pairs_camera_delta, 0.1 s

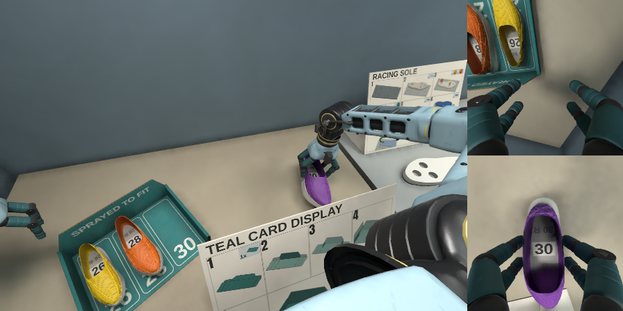R 268 47 750, 0 67 74, 100 1 0, 48, tips 19 -34 131, 19 30 131, -19 36 131, -19 -40 131. L -460 175 475, 0 67 74, -82 42 -39, 68, tips 19 42 130, 19 -42 131, -19 -42 131, -19 42 131. Base. Head -33 48. Camera 651, 0 -67 -74

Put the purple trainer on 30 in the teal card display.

R: position x=+0 y=-27 z=-28 rotation rx=-0.1 ry=+0.0 rz=+0.1 grip=-15 thumb thumb_x=+0 thumb_y=+21 thumb_z=-5 index index_x=+0 index_y=-32 index_z=-12 middle middle_x=+0 middle_y=-33 middle_z=-10 ring ring_x=+0 ring_y=+34 ring_z=-8 | L: position x=+0 y=+0 z=+0 grip=-1 thumb thumb_x=+0 thumb_y=+0 thumb_z=+0 index index_x=+0 index_y=-1 index_z=+0 middle middle_x=+0 middle_y=+0 middle_z=+0 ring ring_x=+0 ring_y=+1 ring_z=+0 | base forward=+0 left=+0 turn_left=+0.0 | head pan=+0.2 tilt=+0.1
